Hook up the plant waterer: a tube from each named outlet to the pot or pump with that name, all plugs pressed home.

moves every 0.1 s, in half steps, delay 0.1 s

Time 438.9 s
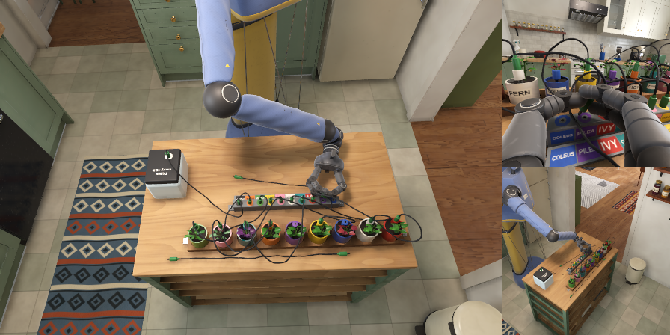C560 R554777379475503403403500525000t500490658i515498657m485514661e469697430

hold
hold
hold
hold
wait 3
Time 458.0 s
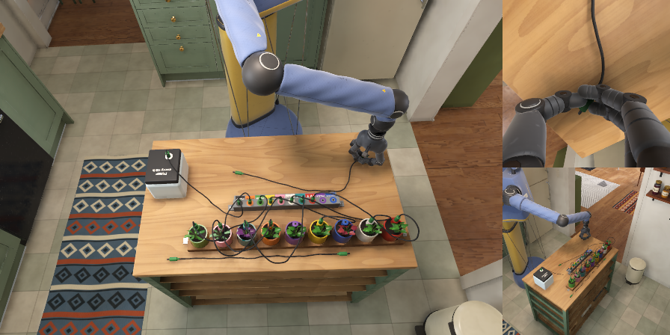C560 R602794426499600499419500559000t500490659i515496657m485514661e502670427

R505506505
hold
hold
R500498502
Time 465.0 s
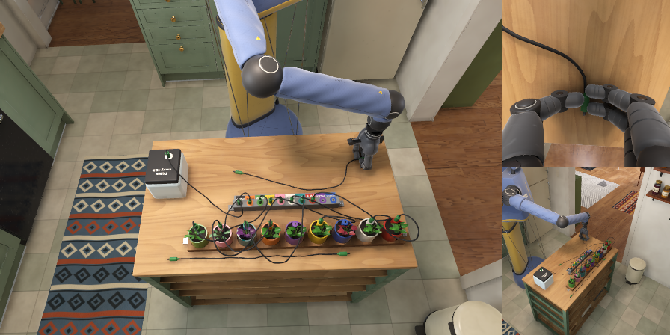C560 R600797429500600500496500600002t500485658i515507660m485512659e497672426

R492436499487478476500e419464474
R488432496480460471500
R483442492474448472500
R479460489467440477500
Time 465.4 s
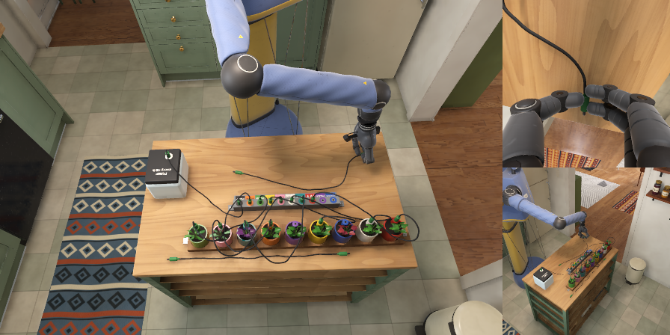C560 R598784427520598490476515596002t500485658i515507660m485512659e478663420

R478466483460436480500
R475470480456440484500e406476493
R469470479449446487500
R465470477445450492500
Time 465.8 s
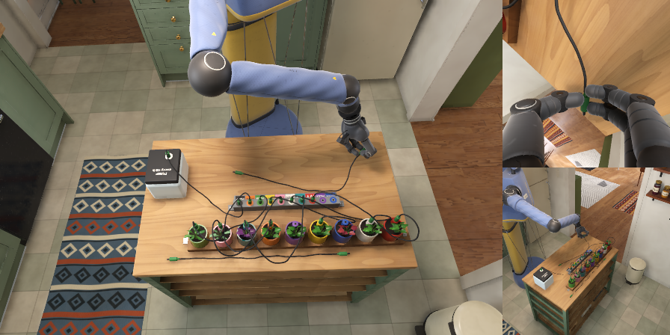C560 R593777423540588475441546566002t500485658i515507660m485512659e459658419

R459472476442458498500
R456470471439468501500
R446470464436482509500
R438470455431498516500e498484500
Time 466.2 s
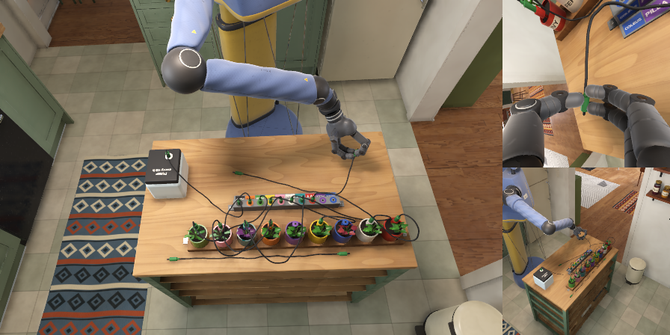C560 R584770415550572451427565521002t500485658i515507660m485512659e446655419

R429476445430516522500e531492494
R428482439432530527500e555524498
R434492440435532533500e552564505
R440502437438530542500e545590512
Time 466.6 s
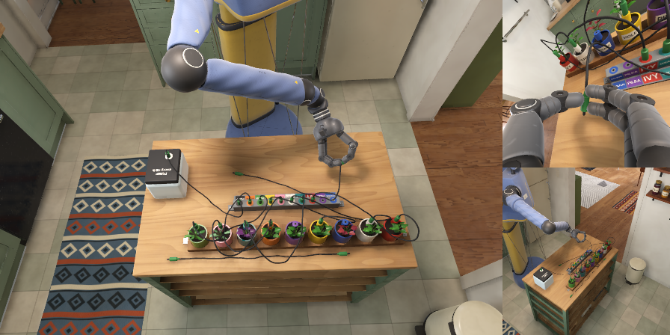C560 R568765402531546417417555500002t500485658i515507660m485512659e454659419

R446518436446530551500e540602516
R457530435453530558500e543606522
R468540441462532553500e548612529
R481542451471532544500e552604532
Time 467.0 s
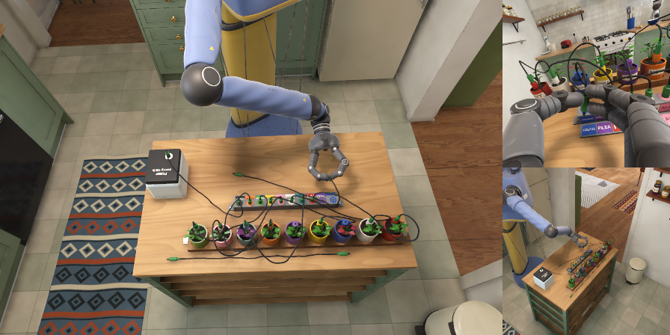C560 R556769387499518402402519505002t500485658i515507660m485512659e461681424

R489540466481530532500e544584530
R495532479489524519500e537566525
R497520490495516509500
hold
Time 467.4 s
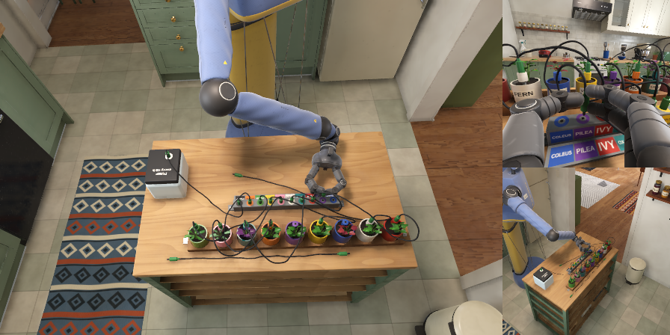C560 R553777379477504403403500523002t500485658i515507660m485512659e468696429

hold
hold
hold
hold
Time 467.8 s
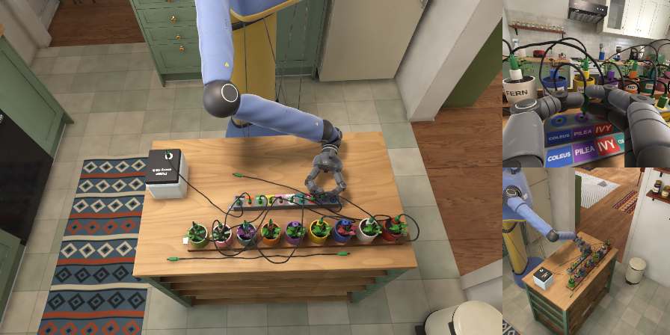C560 R553777379475503403403500525002t500485658i515507660m485512659e468696429

R504498503
hold
hold
R502496502
R502498500498500502500
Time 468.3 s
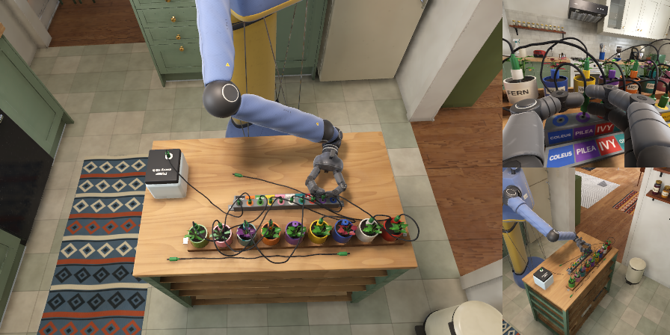C560 R553778379475503403403500525002t500485658i515507660m485512659e469696429

R503502496497500504500
R503506496497500504500
R502508500
R501508504
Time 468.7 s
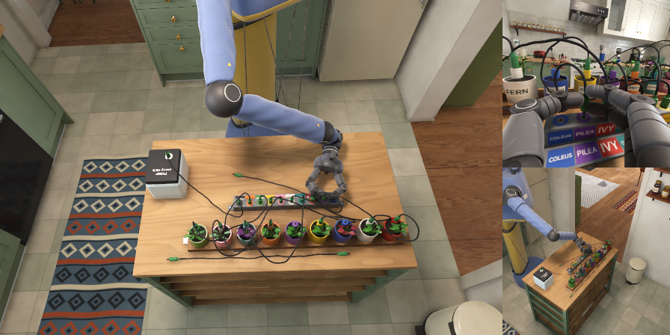C560 R553779378475501403403499525002t500485658i515507660m485512659e471697430

R499508504
R500506502
hold
hold
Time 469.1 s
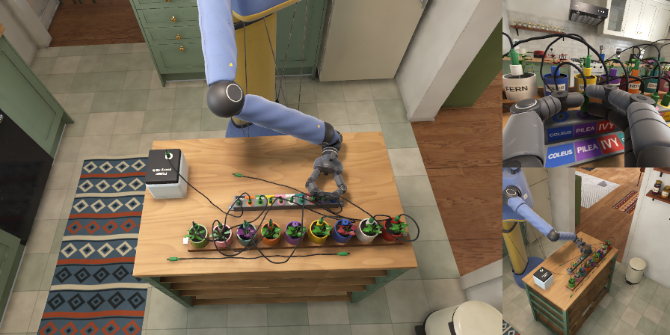C560 R553780378475501403403499525002t500485658i515508660m485512659e471697430

R502516502
R501530504
R501530506
R501532506
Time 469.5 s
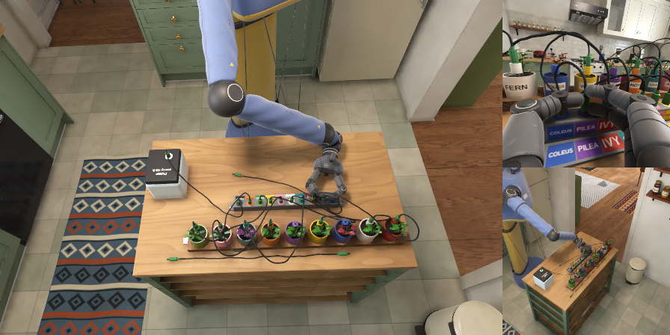C560 R553782378475501403403498525002t500485658i515508660m485512660e473698431

hold
R499524504
R499514504
R499504504
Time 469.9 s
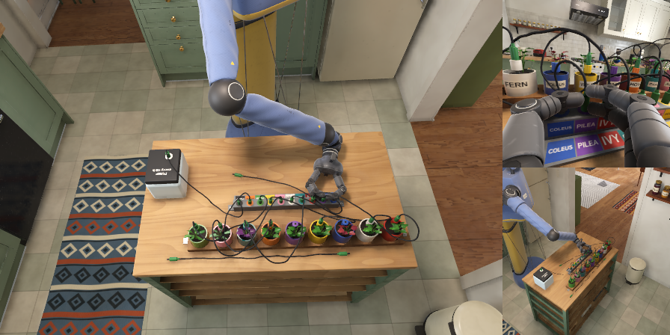C560 R554782378475502403403497525002t500485658i515508660m485512660e472699431

R499500504
hold
hold
R501494504500500500500
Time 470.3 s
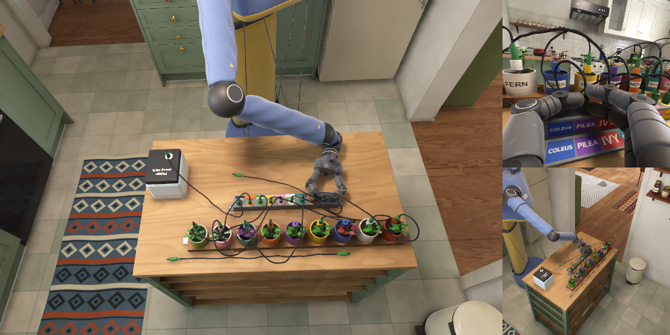C560 R554782378475502403403497525002t500485658i515508660m485512660e472699430

Rt500523484i500480488m500480489
hold
hold
R499496504500500500500
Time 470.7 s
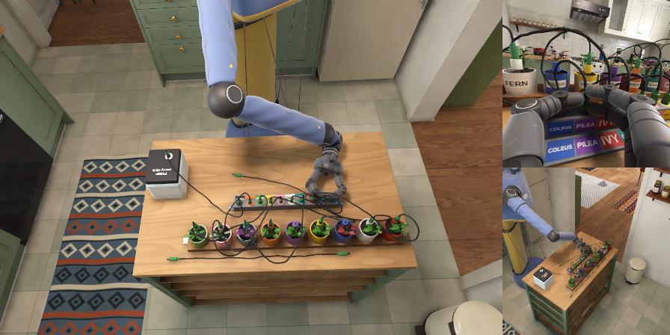C560 R554782379475502403403496525002t500485659i515507660m485512660e471699430

hold
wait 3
R500498502498500498500t500522485i500482488m500482489
R500500502497500495500t500510492i500495494m500493494
R500502502t500497498i500509498m500506498
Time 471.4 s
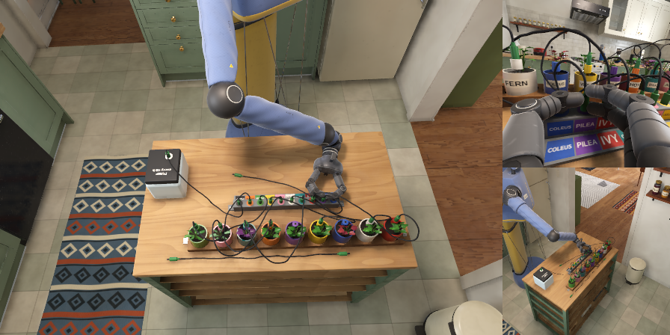C560 R554782379475502403403496525002t500485659i515507661m485512660e472699430

Rt500491500i500515500m500510500
Rt500490501i500516501m500511501
Ri500510502m500511502
Rt500498500i500503500m500510501
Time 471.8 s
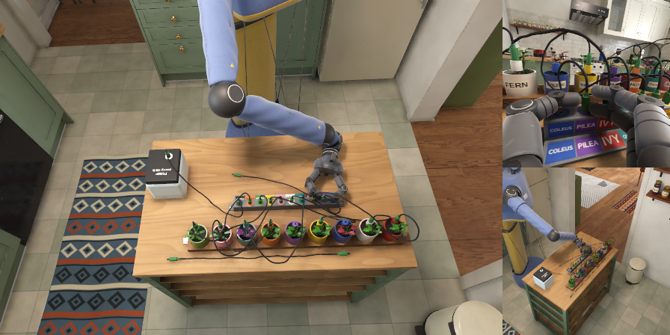C560 R554782378475501403403497525020t500477659i515521660m485518659e472699430

Rm500509502
Rt500501500
hold
hold
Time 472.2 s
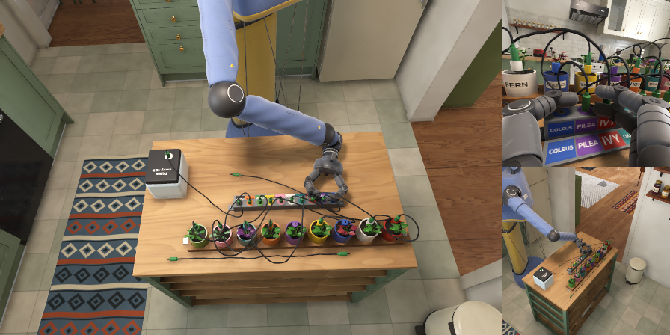C560 R554782378475501403403498525024t500476659i515523660m485523659e472699431

Rm500505502
hold
Rm500505503
Rm500504503
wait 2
R502496527509490495500
R507488551520482491500m500504502
R510474574527478484500m500501501
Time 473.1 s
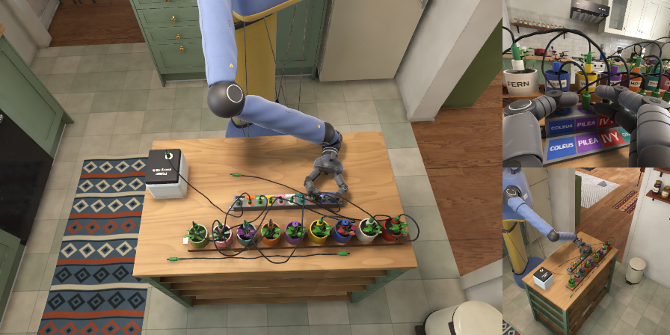C560 R554782382480507402402498520025t500476659i515522660m485526662e467696429

R512462585534474475500m500497499
R504464573538478459500m500496498
R492472555542486445500
R482480544543494439500
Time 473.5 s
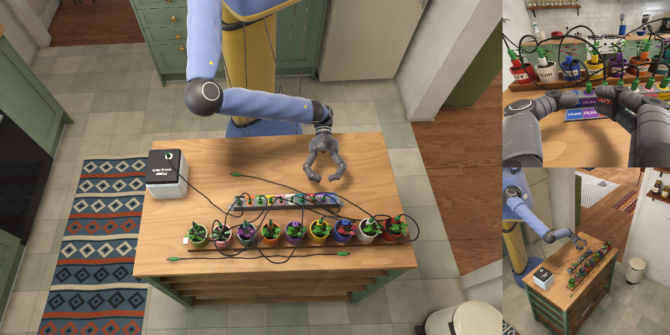C560 R556776397501534406402520506024t500476659i515522660m485524661e446688427

R475484535543498437500
R466488527543500437500e355468526
R458488524543504437500e344482543
R449488521543512437500e351488552
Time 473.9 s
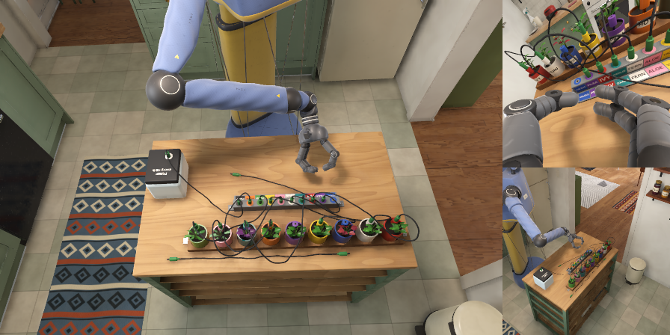C560 R550774404522557421421558519023t500476659i515522660m485523660e416684433

R447486515541520437500e369482552
R444490512541528441500e386484552
R446492511540534447500e407482545
R446494509541540451500e424482540
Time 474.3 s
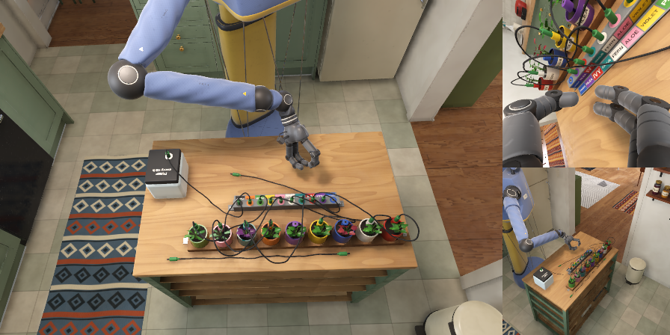C560 R537773408539566436464575556023t500476659i515522660m485523660e392681443

R447496507541544455500e436480535
R449496507540548457500e445480531
R451496507540550459500e454476526
R453496505540550463500
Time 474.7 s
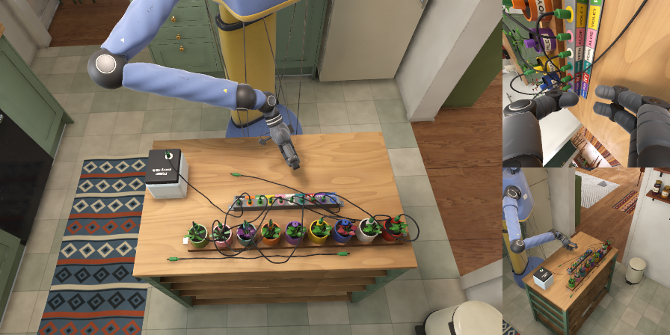C560 R527772409540571442506561579023t500476659i515522660m485523660e381677450

R455496506539552465500
R455496506539552467500
R455496504539554469500
R455496504538556471500
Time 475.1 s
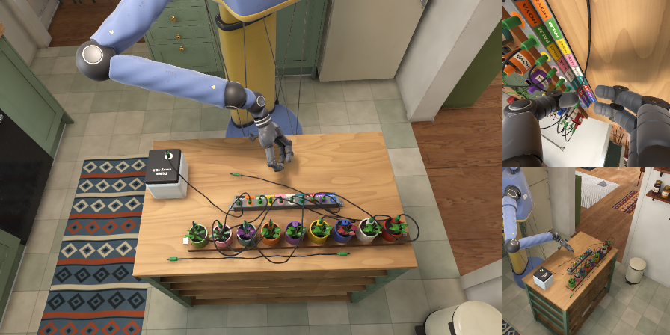C560 R516772410539577449552528581023t500476659i515522660m485523660e373673454

R457498506536556475500
R457498506536560477500
R459496504538562475500e487478506
R459498504536562477500e487478506
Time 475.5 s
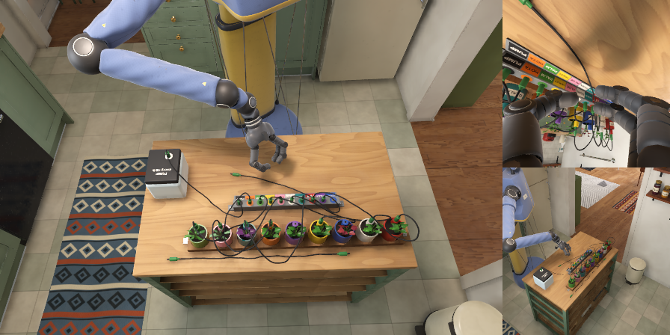C560 R506773411534583455584494553023t500476659i515522660m485523660e370669456

R457498504535564479500e485482508
R459498506535564481500e491488507
R461498507533564482500e493488505
R463498505533568484500
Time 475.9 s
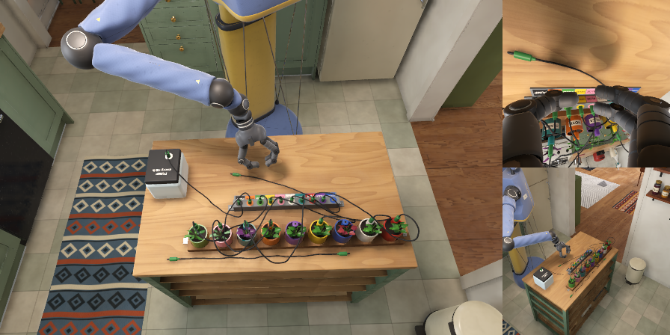C560 R496773412528589464595469497023t500476659i515522660m485523660e367666457

R463500505532568486500
R463500505530568488500
R465502505530568490500
R467502505527570492500
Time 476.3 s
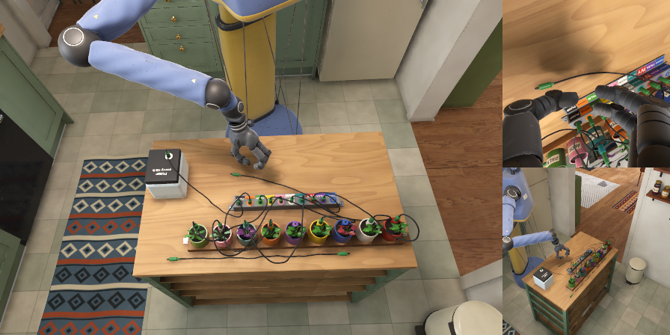C560 R487774412521594473576467444023t500476659i515522660m485523660e367664458

R469504506527570494500
R471504506527570496500
R473504506525572497500e509500491
R475508507524572499500e512500490
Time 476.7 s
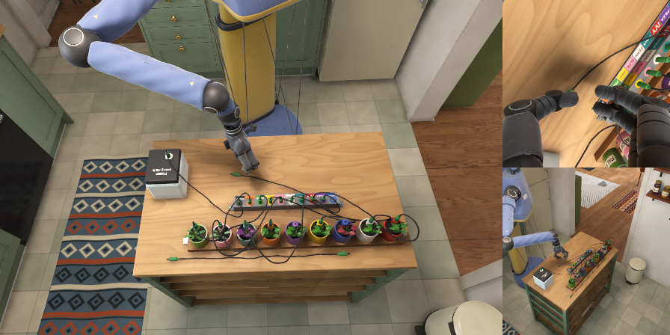C560 R481775413514597482539478411023t500476659i515522660m485523660e368665456

R477512505522570501500
R483518504522562505500
R489524505519550509500
R495526503514536512500
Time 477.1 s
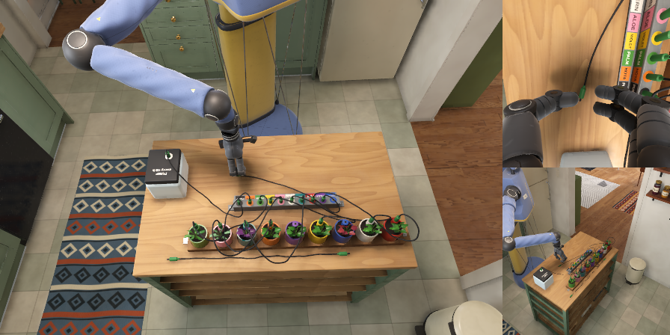C560 R476779414507600494491495401023t500476659i515522660m485523660e373668453

R502524502511522510500
R502512502505510507500
hold
hold
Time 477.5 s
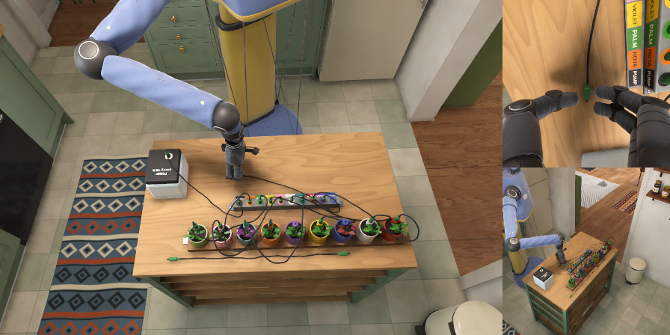C560 R475784414501600500477500403023t500476659i515522660m485523660e378671450

hold
hold
R494536497500496500500
R487570494500494500500
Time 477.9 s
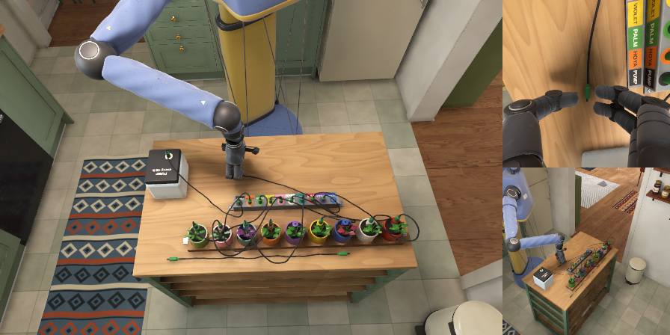C560 R475785414501600500478500403023t500476659i515522660m485523660e378672450

R490562497
R496534501
R499516504
R501506506e500496498
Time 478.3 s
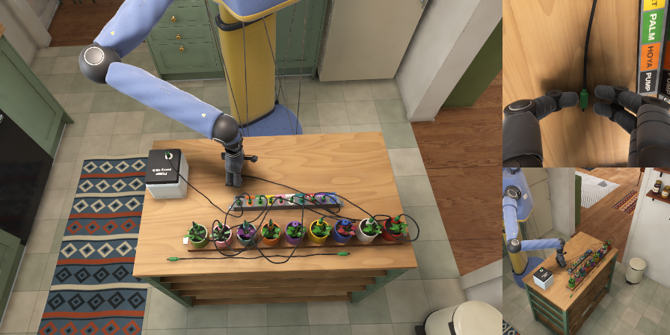C560 R473797413500600501480501402023t500476659i515522660m485523660e379676451

R501500504e500496498
hold
hold
Rt500503500i500496500m500496500
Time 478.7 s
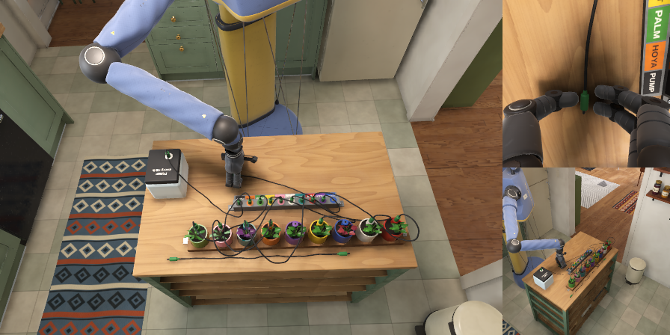C560 R473798413501600500480500402023t500476659i515522660m485523660e379675450

Rt500504500i500495500m500495500
Rt500504500m500495500
Rt500504500i500495500m500495500
Rt500503500i500495500m500495500
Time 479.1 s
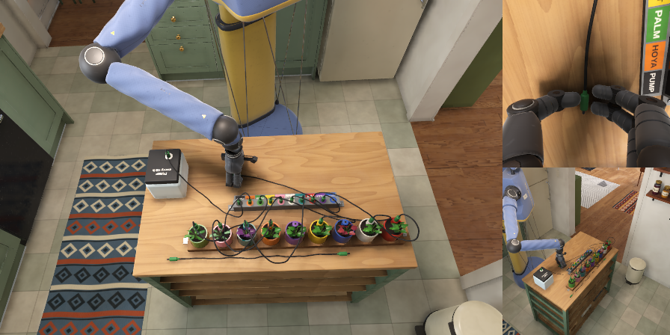C560 R473797413501600500480500402014t500481659i515517660m485517660e379675450

Rt500503500i500495500m500495500
Rt500504500i500495500m500495500
Rt500499500i500495500m500498500
Ri500495500m500500499
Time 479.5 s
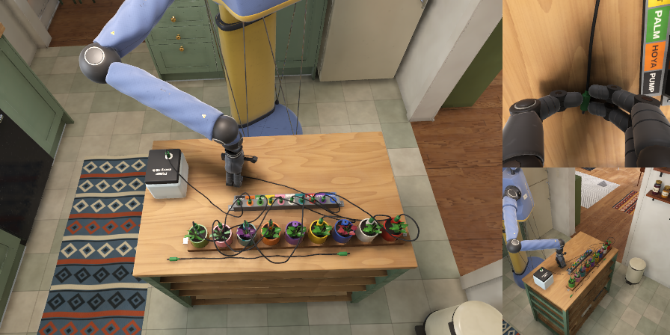C560 R473797413501600500480500402007t500483659i515512660m485513661e379675450

Rt500501499i500499500m500499499
Rt500511494i500494496m500492496
Rt500519489i500488492m500485492
Rt500523485i500483489m500481489
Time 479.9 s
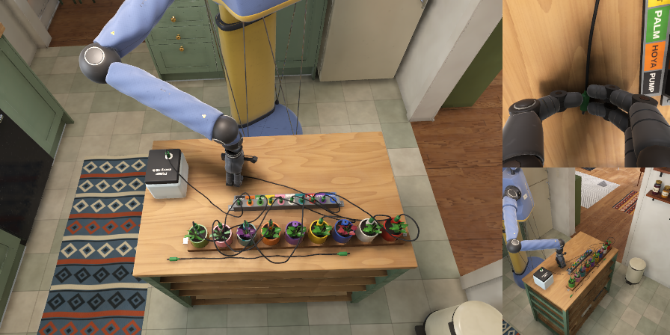C560 R473798413501600500480500402004t500485658i515510660m485512660e379675450

R502500502t500521487i500484490m500482490
R502502502t500521486i500484490m500481490
Ri500483490
Rt500522485m500480489
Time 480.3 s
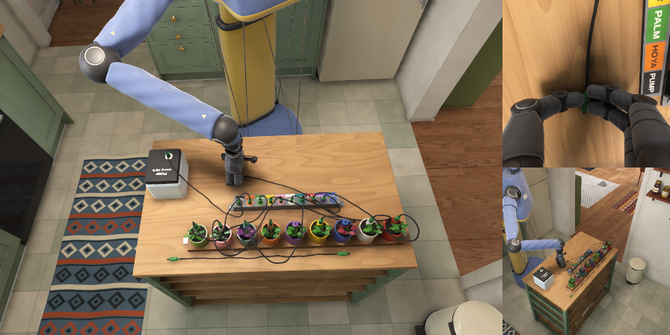C560 R473798413501600500480500402003t500485658i515509659m485512660e379675450

Ri500482489
hold
R499498504
R499478506499496494500
R499452504498490488500
R505424493492492483500t500523484m500479488
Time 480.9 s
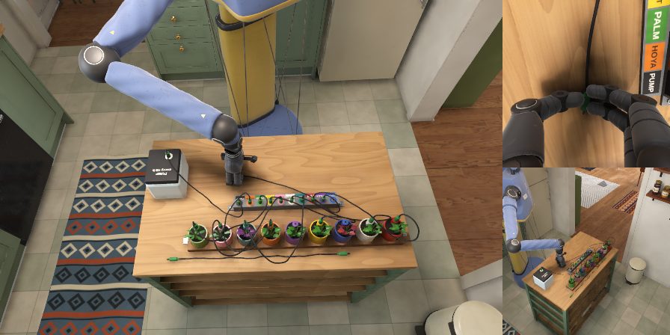C560 R473795413504600500482500402002t500485658i515509660m485512660e375672453

R517406482487496478500
R531400466482496473500
R541402453480496473500
R546404446478496473500
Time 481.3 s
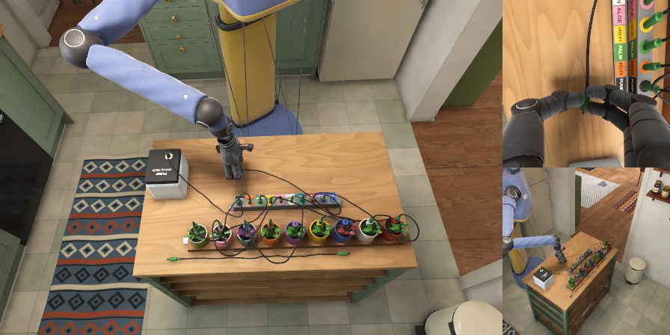C560 R478775407521597489486492401002t500485659i515509660m485512660e365663459

R551406443476496472500
R548406444475498474500
R548406444475500474500
R551406443475500474500e480472515
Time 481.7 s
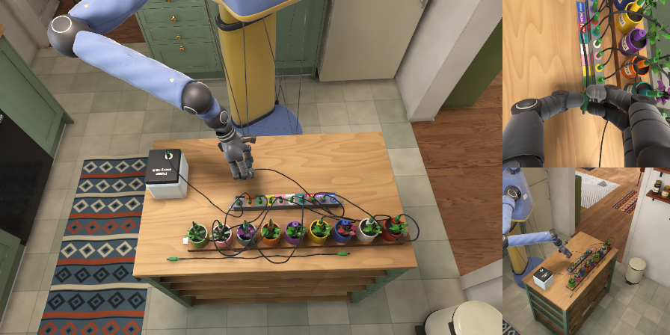C560 R489754394539588473485477404002t500485659i515509660m485512660e360657463

R550408445475500474500e486478512
R551406443476502472500
R551410443476504472500
R551412443476504472500
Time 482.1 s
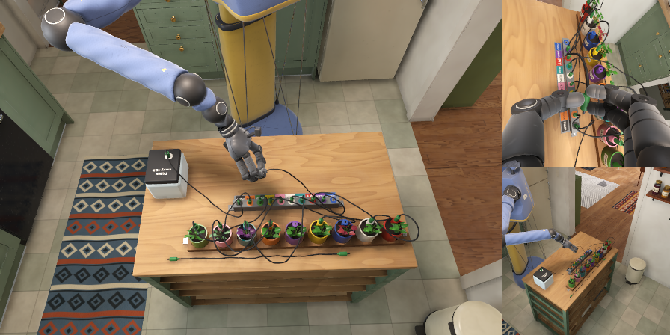C560 R501734380554573459479464409002t500486659i515509660m485512660e358654464

R551410443474504472500
R551408443474506470500
R551410441474506470500
R551410439474508468500
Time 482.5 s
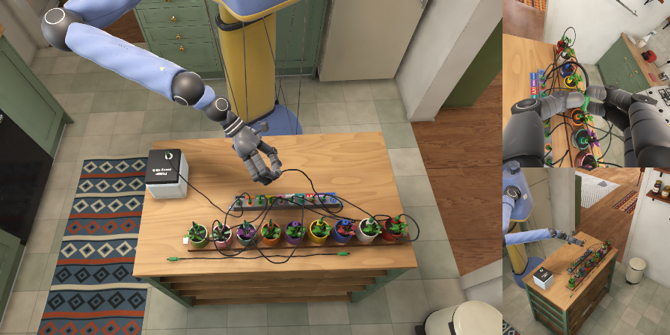C560 R512714367565553445467454417002t500486659i515509660m485512660e360656463

R553414439473510466500e521524483
R555420437471514460500e530536476
R556430435472518456500
R548472446474524454500
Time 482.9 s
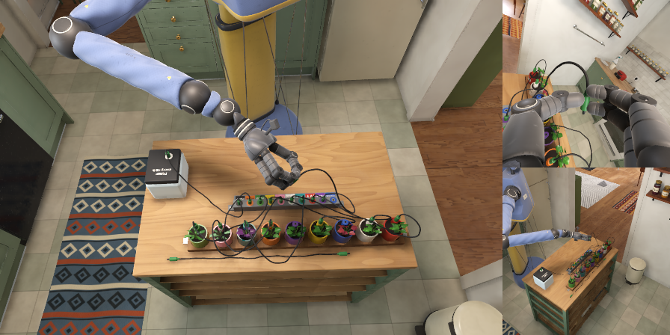C560 R524694352570523432448450430002t500486659i515509660m485512660e367664458

R538518459480530453500
R521570479488534456500
R508608497497536461500
R498628514503536468500e581634501
